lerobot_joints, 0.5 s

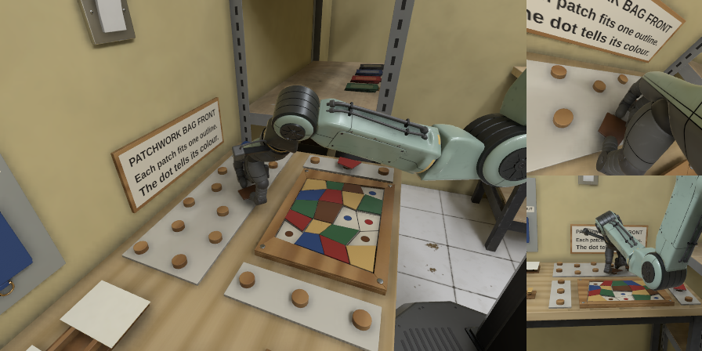R joints 4 15 93 -30 -83 58, 650 -134 3, 9 1 -100, 45 -89 3, 22, tips 23 27 129, 23 84 130, 8 53 85, -13 49 75. Torso joints 690. Base. Camera 606 403 384, 2 -85 -53, -100 1 -4
{"j1.pos": 4.3, "j2.pos": 15.0, "j3.pos": 92.7, "j4.pos": -30.1, "j5.pos": -82.9, "j6.pos": 57.6, "grip.pos": 19, "thumb_x.pos": 22.9, "thumb_y.pos": 27.3, "thumb_z.pos": 128.8, "index_x.pos": 22.5, "index_y.pos": 83.9, "index_z.pos": 130.3, "middle_x.pos": 7.7, "middle_y.pos": 52.5, "middle_z.pos": 85.3, "ring_x.pos": -13.3, "ring_y.pos": 48.5, "ring_z.pos": 75.3, "t1.pos": 689.5, "forward.pos": 0.0, "left.pos": 0.0, "turn_left.pos": 0.0}

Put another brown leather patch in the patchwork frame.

{"j1.pos": 4.3, "j2.pos": 15.0, "j3.pos": 96.0, "j4.pos": -29.0, "j5.pos": -85.2, "j6.pos": 54.6, "grip.pos": 6, "thumb_x.pos": 22.7, "thumb_y.pos": 35.3, "thumb_z.pos": 126.9, "index_x.pos": 23.7, "index_y.pos": 75.9, "index_z.pos": 128.4, "middle_x.pos": 7.7, "middle_y.pos": 52.6, "middle_z.pos": 77.3, "ring_x.pos": -13.4, "ring_y.pos": 49.9, "ring_z.pos": 69.3, "t1.pos": 689.5, "forward.pos": 0.0, "left.pos": 0.0, "turn_left.pos": 0.0}
